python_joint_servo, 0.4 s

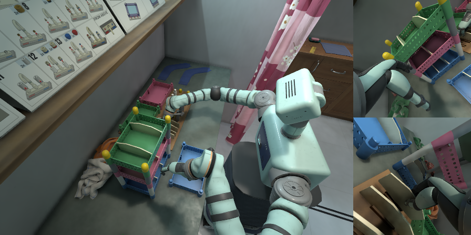R joints 62 45 -44 78 106 -67 -38, 615 -134 74, 26 4 -96, 14 99 7, 0, tips 13 33 104, 20 45 106, 5 45 105. L joints 90 83 -52 127 110 -99 93, 469 212 303, 0 -1 -100, -100 8 0, 81, tips 13 10 103, 20 -89 104, 6 -90 105. Torso joints 204. Base. Camera 444 461 935, 9 -64 -76, -98 -18 3
right.servo_j([1.086, 0.785, -0.769, 1.357, 1.858, -1.166, -0.659])
right.gripper.move(0.000)
right.move_thumb(0.013, 0.033, 0.104)
right.move_index(0.020, 0.045, 0.106)
right.move_middle(0.005, 0.045, 0.105)
left.servo_j([1.575, 1.453, -0.905, 2.219, 1.923, -1.733, 1.630])
left.gripper.move(0.081)
left.move_thumb(0.013, 0.010, 0.103)
left.move_index(0.020, -0.089, 0.104)
left.move_middle(0.006, -0.090, 0.105)
torso.move(0.204)
base.move(0.000, 0.000, 0.000)

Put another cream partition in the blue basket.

right.servo_j([1.127, 0.886, -0.798, 1.669, 1.797, -1.185, -0.348])
right.move_thumb(0.014, 0.043, 0.101)
right.move_index(0.019, 0.038, 0.104)
right.move_middle(0.005, 0.042, 0.104)
